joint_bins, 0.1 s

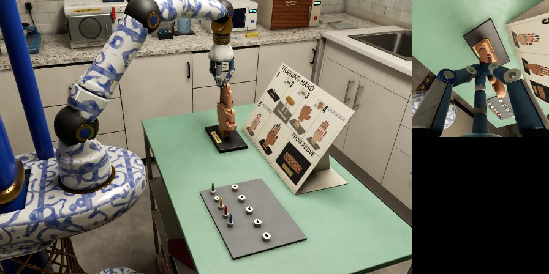R joints -22 36 8 66 -5 77 91, 554 250 213, 1 0 -100, 49 -87 0, 0, tips 0 -6 146, 7 4 146, -5 3 147. Torso joints 540. Base. Camera 133 -892 715, 26 82 -52, 95 -30 1

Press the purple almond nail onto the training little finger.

128 128 128 128 128 128 128 0 128 128 128 128 128 128 128 128 128 128 128 128 128
